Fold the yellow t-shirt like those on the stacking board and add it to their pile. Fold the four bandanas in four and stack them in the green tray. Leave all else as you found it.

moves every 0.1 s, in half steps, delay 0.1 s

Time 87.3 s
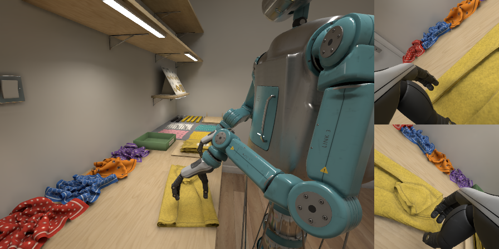C513 R524589456502600500404502527031t515524625i521570626m504570625e589537510 L503594387500600500600500500085t515503625i521402626m504403626e562557321

R490472541499494496500 L493486546
R486472540501492496500 L493488548i500498500
R484474539500492498500 L495492548i500499500m500499500
R481474537499492498500 L495496548498498500500
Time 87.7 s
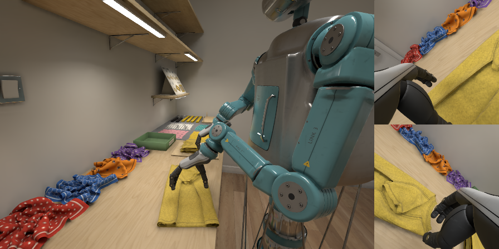C513 R522583465504600499402504522031t515524625i521570626m504570625e587527519 L501591397500600500600500500096t516512623i521394624m504394625e559558331

R477476536499492498500 L495500548
R475478537499494498500 L497504549500500500500
R473480537500494498500 L497506549
R471480534501492496500 L497506549e485492538
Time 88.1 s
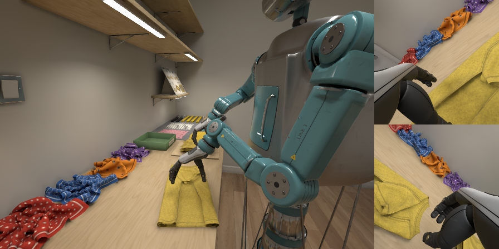C513 R518578471506600499402506517031t515524625i521570626m504570625e585516525 L501591405500600499600500501096t516512623i521394624m504394625e557557341

R467482533499492496500 L497508547e476490533
R467482533499494498500 L496508544e469486528
R467484535500494498500 L497510540e468484523
R467484533500492498500 L498512536e469484519
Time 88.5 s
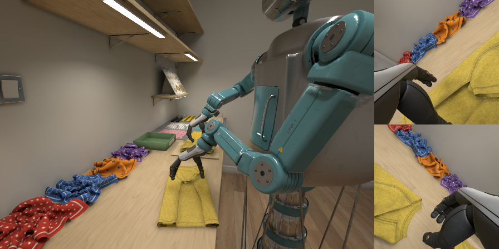C513 R511574479508600499401509512031t515524625i521570626m504570625e582508528 L500593416500600499600500501096t516512623i521394624m504394625e552555348

R465484533499492498500 L499516531e475488517
R465484533499492498500 L498518524e482490514
R467486533501490496500 L500526518e483490510
R470488532501488496500 L501536515e482490506
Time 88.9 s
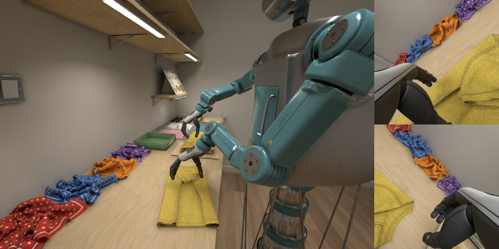C513 R504571486511599499401511505031t515524625i521570626m504570625e580504529 L499597422500600500600500501096t516512623i521394624m504394625e547552352

R473490527501490496500 L500540508e481490502
R478492522500492498500 L501536504e482490500
R487496513 L500526502e484492498
R492498508500496498500 L500518500e490496500
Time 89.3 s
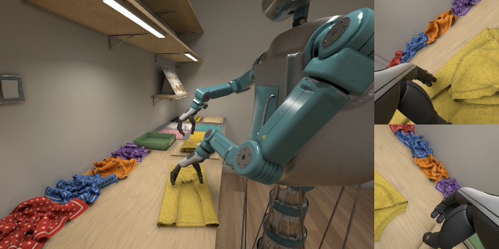C513 R499569492513599500401513498031t515524625i521570626m504570625e578504529 L500605424500600500600500501096t516512623i521394624m504394625e543550353

R495498505 Le494498499
hold
hold
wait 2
L500502500
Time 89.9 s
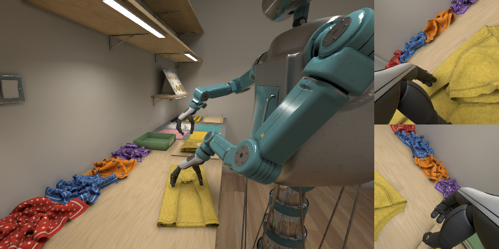C513 R498569493514599501401514497031t515524625i521570626m504570625e578504529 L500606424500600500600500501096t516512623i521394624m504394625e542549353

L500504500
L500504500
L500504502
L500504500
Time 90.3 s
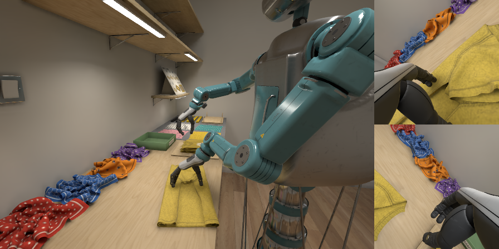C513 R498569493514599501401514497031t515524625i521570626m504570625e578504529 L499607424500600500600500501096t516512623i521394624m504394625e542549353

L500504500
L500504500
hold
hold
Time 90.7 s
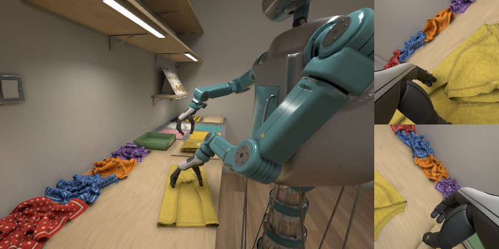C513 R498569493514599501401514497031t515524625i521570626m504570625e578504529 L499607424500600500600500501096t516512623i521394624m504394625e542549353

hold
L500502500
L500502500500502500500
L500502500500506498500
L498502500500512498500m500500501
L498502501500516500500
L498504501500522500500
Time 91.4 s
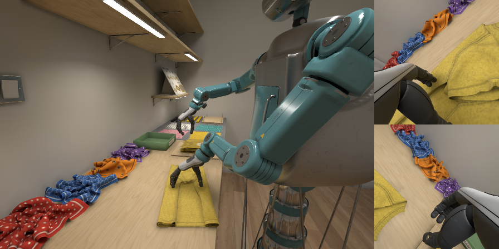C513 R498569493514599501401514497031t515524625i521570626m504570625e578504529 L499608424500600500600500497096t516512623i521394624m504394625e541549352

L496504501500526498500
L496502501500528498500t499500500m501500500
L497502503500528498500
L495502503500528498500
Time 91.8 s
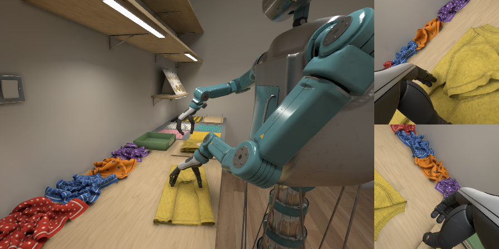C513 R498569493514599501401514497031t515524625i521570626m504570625e578504529 L499608424500600500598500483096t516512623i521394624m503394626e539549348

L495502503500528498500
L496504501500528498500
L498502501500528498500
L498502501500528498500m501500500
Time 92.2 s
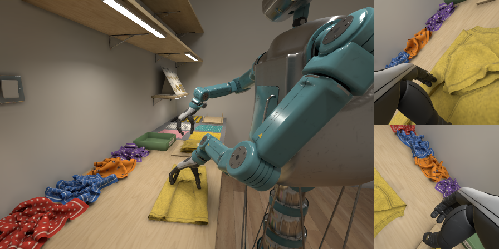C513 R498569493514599501401514497031t515524625i521570626m504570625e578504529 L498608425500600500592500462096t515512623i521394624m504393625e536548344

L497504503500528498500
L497502503500528498500
L496502501498528500500
L496504501499528498500
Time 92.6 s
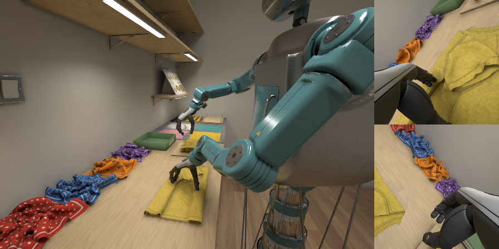C513 R498569493514599501401514497031t515524625i521570626m504570625e578504529 L497608425500600500583500445096t515512623i521394624m504394625e533546341

L496504501500528498500
L498502501500526498500
L498502501500522498500
L498504501499516498500
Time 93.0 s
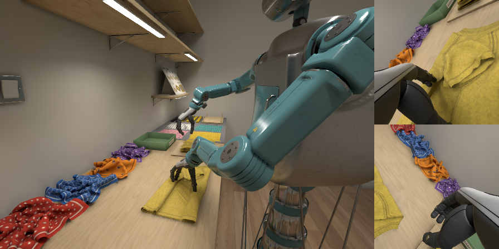C513 R498569492514599501401514497031t515524625i521570626m504570625e578504529 L496608426500600500571500430096t515512623i521394624m504394625e529544338

L500504500498512500500
hold
Lm501499501
L500502500
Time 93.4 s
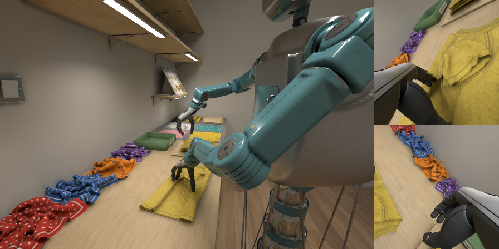C513 R498569493514599501401514497031t515524625i521570626m504570625e578504529 L496608426499600500565500424096t515512623i521394624m504394625e528542338

Lt501500499
Lm501500500
Lt500501500
Lt500500501
hold
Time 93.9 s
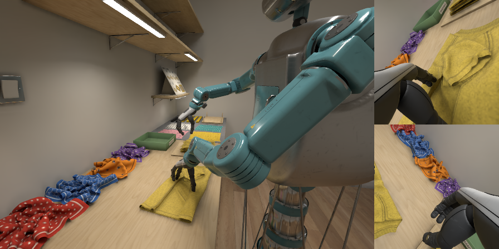C513 R498569493514599501401514497031t515524625i521570626m504570625e578504529 L496607426500600500565500424096t516513622i521394624m504394626e527542338

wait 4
Lt499500500
hold
hold
L502502500499496498500m500500499
L503502503499490498500t500501500
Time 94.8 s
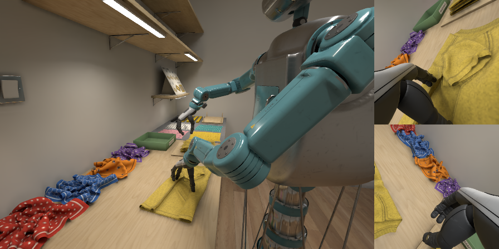C513 R498569493514599501401514497031t515524625i521570626m504570625e578504529 L496607426500600500565500424096t515512623i521394624m504394625e527542338

L506502508499484498500
L508502510499476496500
L510500511499472498500m500501501
L510502511498472500500t500499500
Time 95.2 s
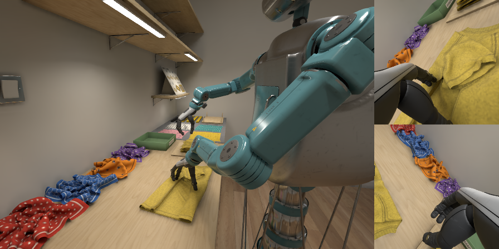C513 R498569493514599501401514497031t515524625i521570626m504570625e578504529 L497607427502600500575498434096t515513623i521394624m504393624e530544340

L507502512498472500500
L507502512500472498500
L507502512500472498500m500502501
L505502512498472500500
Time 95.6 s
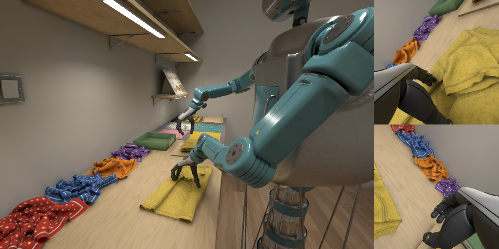C513 R498569493514599501401514497031t515524625i521570626m504570625e578504529 L499607430502600500586498450096t515512623i521394624m505392625e534547346

L504502509498478500500m499503501
L504502507500484500500m499503501
hold
hold
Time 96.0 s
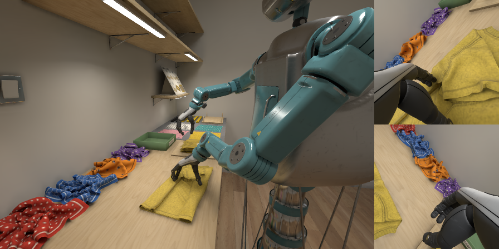C513 R498569493514599501401514497031t515524625i521570626m504570625e578504529 L500607432501600500593499462096t515512623i521394624m504393625e538548351

L500502500499498498500m500503500
hold
hold
Lm500503501
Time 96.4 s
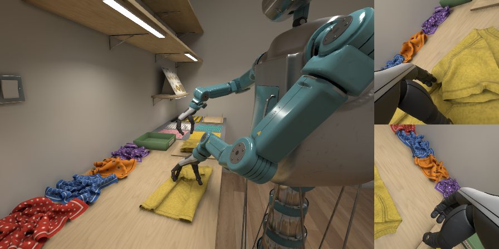C513 R498569493514599501401514497031t515524625i521570626m504570625e578504529 L500607432502600500593498463096t515512623i521394624m504394625e538548352

L500504498
L500506498500500500500
L500508498500500502500
L500508498500500502500
L500508498500500502500
L500508498500500502500m500502500
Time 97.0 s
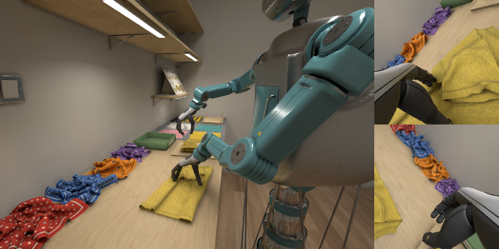C513 R498569493514599501401514497031t515524625i521570626m504570625e578504529 L500608432500600500593500463096t515512623i521394624m504394625e539548351

L502506499500500502500
L500506498
L500508498500500500500t501500501
Lm500501501
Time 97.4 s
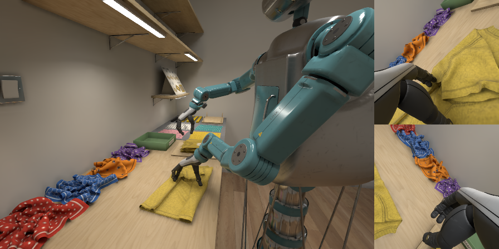C513 R498569493514599501401514497031t515524625i521570626m504570625e578504529 L500608432498600500593502463096t514513622i521394624m504394625e539549351

hold
Lt502498500
hold
Lt502497501
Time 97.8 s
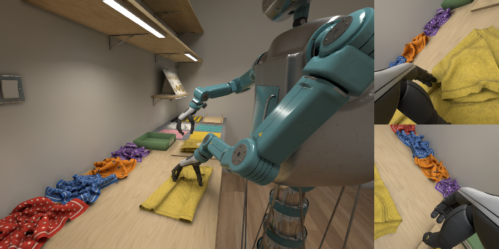C513 R498569492514599501401514497031t515524625i521570626m504570625e578504529 L500608432498600501593502463096t514514622i521394624m504394625e539549351

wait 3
Lt502497501
hold
Lm501501500
Lt502497501
hold
Lt502496501
hold
L498506500500502500500m500501501
L498506500500506500500t501496501
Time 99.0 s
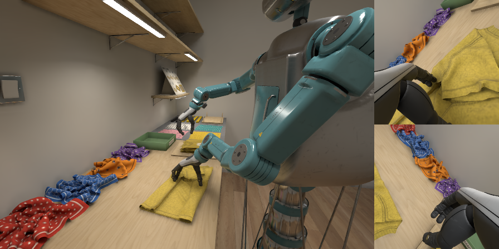C513 R498569492514599501401514497031t515524625i521570626m504570625e578504529 L500608432498600501593502463096t515512623i521394624m504394625e539549351

L498506500500510500500t501495501
L497506497500514500500
L497506497500518500500t500495501
L495508497500522500500t499496501
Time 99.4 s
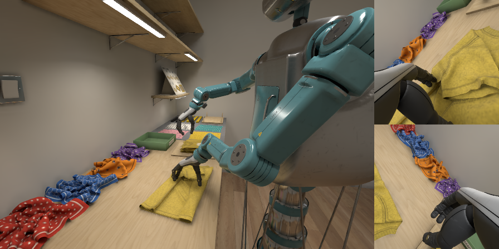C513 R498569493514599501401514497031t515524625i521570626m504570625e578504529 L500608432498600501590502456096t518510623i521394624m504394626e538548350

L495508497500522500500m501500500
L495506497500522500500t497498500
L495506497500522500500
L495506497500524500500t496498500
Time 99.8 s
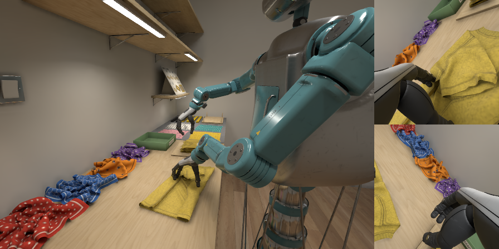C513 R498569493514599501401514497031t515524625i521570626m504570625e578504529 L499608432498600501583502444096t518509623i521394624m504394626e535547347

L495508497500524500500
L497508497500522500500
L495506495500522500500t497499500m500499500
L495506497500524500500
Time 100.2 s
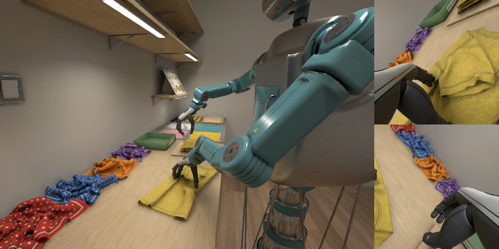C513 R498569493514599501401514497031t515524625i521570626m504570625e578504529 L498608431498600502573502432096t516508623i521394624m504394625e532545344

L497506497500524500500t497499500
L495506497500522500500
L495508497500520500500
L497508497500516500500m501499499
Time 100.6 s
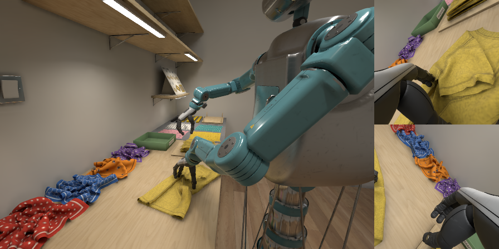C513 R498569493514599501401514497031t515524625i521570626m504570625e578504529 L497608431499600502562502421096t515509623i521394624m504394625e529543342

L499506498500512500500t498498500
L497506495500510500500
Lm501500500
L499506498
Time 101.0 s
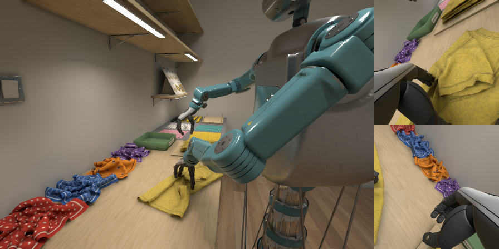C513 R498569493514599501401514497031t515524625i521570626m504570625e578504529 L497608431499600502556502417096t515508623i521394624m504393624e526541341

hold
Lt499498501m500501501
hold
hold
hold
Lt499499500
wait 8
Lt500499500
hold
hold
Lm500500501
hold
hold
hold
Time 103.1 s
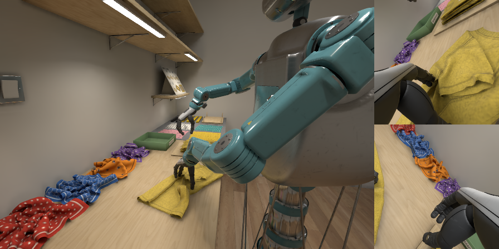C513 R498569493514599501401514497031t515524625i521570626m504570625e578504529 L497608431499600502555503417096t516508623i521394624m504394626e526541341

Lm499500500
hold
hold
Lm500500499
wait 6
Lm500501501
hold
hold
L500506498500502500500
L500506498500504500500
L498506500500508500500
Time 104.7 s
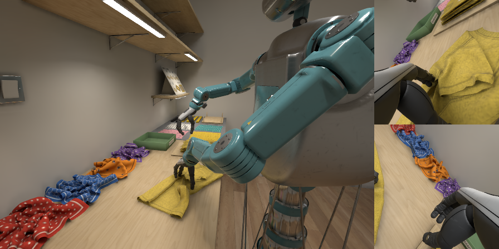C513 R498569493514599501401514497031t515524625i521570626m504570625e578504529 L497608431499600502555502416096t516508623i521394624m504394625e526541341

L498508500500512500500
L498506500500518500500m501500500
L498506500500520500500
L498506501500522500500
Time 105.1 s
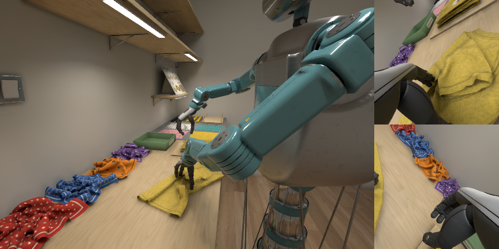C513 R498569493514599501401514497031t515524625i521570626m504570625e578504529 L497608431499600502547502412096t517509623i521394624m504394625e524539341

L500506502500524500500
L500506502500524500500t498499500
L498504501500524500500
L498504501500524502500t497498500m501500500
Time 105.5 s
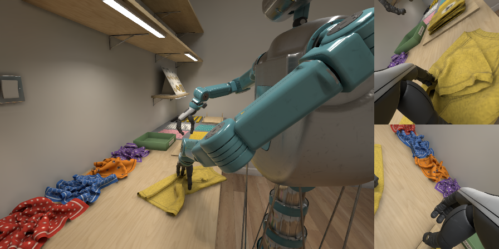C513 R498569493514599501401514497031t515524625i521570626m504570625e578504529 L497608432500600502533502406096t517509623i521394624m504394625e521535342

L498506501500524500500
L498504501500522500500i500501500
L498504501500522500500
L500504502500524500500m501499501
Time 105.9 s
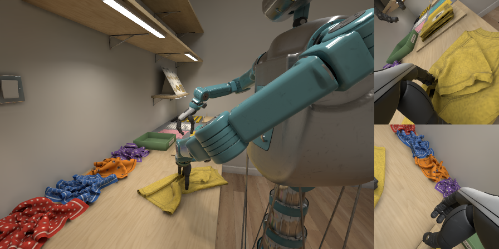C513 R498569493514599501401514497031t515524625i521570626m504570625e578504529 L496608432500600502518502402096t516508623i521395624m504394625e518531344

L500504502500524500500
L498504501500522500500
L500506502500522500500
L499504504500524500500
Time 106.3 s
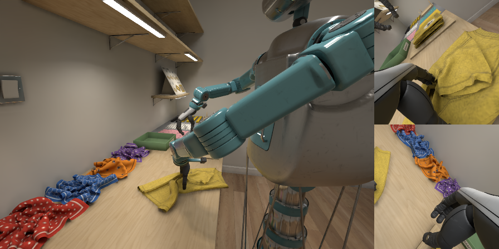C513 R498569492514599501401514497031t515524625i521570626m504570625e578504529 L496608433500600502503502400096t515508623i521395624m504393626e517530347

L500504502500524500500i500499500
L500506502500524500500
L500506502500524500500m500500499
L500506502500522500500t499499500
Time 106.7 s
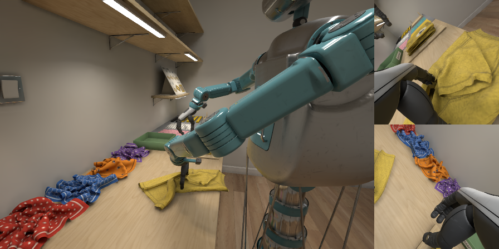C513 R498569492514599501401514497031t515524625i521570626m504570625e578504529 L495608434500600503487503401096t515508623i521393624m504393626e518530351

L500504502500518500500
L500504502500514500500
L500504502500512500500i500501500
hold
